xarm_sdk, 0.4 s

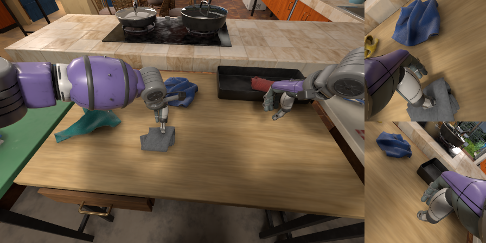R 517 -277 952, 0 0 -100, 98 20 0, 22, tips 15 28 124, 21 65 125, 4 65 125, -13 66 122. L 559 71 838, -29 -2 -96, -96 -7 29, 56, tips 15 -11 124, 21 -82 125, 3 -83 125, -12 -83 121. Base. Head 0 49. Camera 167 0 1304, 66 0 -75, 0 -100 0
right.set_servo_cartesian([516.7, -276.9, 952.3, -179.8, 0.2, 101.7])
right.set_gripper_position(197)
right.move_thumb(15.2, 28.0, 124.4)
right.move_index(21.0, 65.1, 125.0)
right.move_middle(4.1, 65.5, 125.1)
right.move_ring(-12.8, 66.1, 121.6)
left.set_servo_cartesian([558.7, 70.6, 837.7, 163.3, 0.2, -86.1])
left.set_gripper_position(497)
left.move_thumb(14.5, -11.3, 124.1)
left.move_index(21.1, -82.3, 125.1)
left.move_middle(3.5, -82.5, 125.1)
left.move_ring(-12.5, -82.8, 121.4)
base.move(0.0, 0.0, 0.0)
head.move(0.1, 48.7)

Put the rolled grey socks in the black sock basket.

right.set_servo_cartesian([516.8, -276.9, 952.3, -179.8, 0.2, 101.7])
right.set_gripper_position(201)
right.move_thumb(15.4, 27.7, 124.3)
right.move_index(21.0, 65.8, 125.0)
right.move_middle(4.1, 66.0, 124.7)
left.set_servo_cartesian([558.6, 70.9, 841.0, 164.4, 0.0, -86.0])
left.set_gripper_position(496)
left.move_thumb(14.6, -11.5, 124.1)
left.move_index(21.1, -82.4, 125.1)
left.move_middle(3.5, -82.1, 125.1)
left.move_ring(-12.7, -82.8, 121.6)
base.move(0.1, -0.3, 0.0)
